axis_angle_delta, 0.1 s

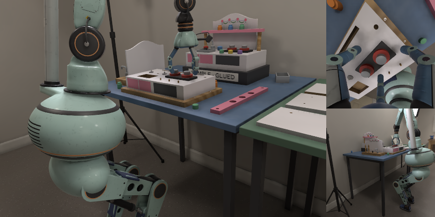R 278 -185 873, 0 0 -100, -98 -21 0, 100, tips 0 -58 147, 51 29 146, -51 29 146. Base. Camera -485 -850 1060, 64 69 -32, 72 -70 -7

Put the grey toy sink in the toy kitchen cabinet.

position: 0.7 -0.4 2.3; rotation: 0.00 0.00 1.00 9.0; gripper: 10.0; thumb: 0.0 0.0 0.0; index: 0.0 0.0 0.0; middle: 0.1 0.0 0.0
base: 0.0 0.0 0.0
